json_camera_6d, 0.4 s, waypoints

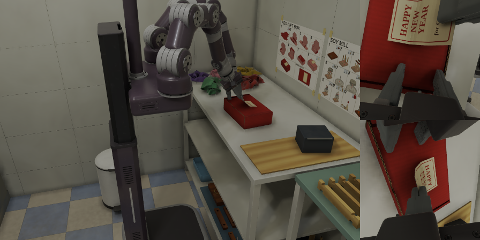R 298 -122 1573, 52 67 53, 80 -59 -3, 0. L 290 -125 1674, 16 98 9, -95 18 -26, 50. Base. Camera 768, -3 -88 -47
{"right": {"position": [0.298, -0.122, 1.573], "rotation": [-0.295, -0.442, 0.847, 0.803, -0.595, -0.030], "gripper": 0.000}, "left": {"position": [0.290, -0.125, 1.674], "rotation": [0.270, 0.040, -0.962, -0.950, 0.177, -0.259], "gripper": 0.050}, "base": [0.000, 0.000, 0.000]}

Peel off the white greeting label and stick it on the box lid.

{"right": {"position": [0.316, -0.151, 1.563], "rotation": [-0.289, -0.442, 0.849, 0.846, -0.533, 0.011], "gripper": 0.003}, "left": {"position": [0.290, -0.121, 1.675], "rotation": [0.274, 0.039, -0.961, -0.950, 0.167, -0.264], "gripper": 0.051}, "base": [0.000, 0.000, 0.000]}
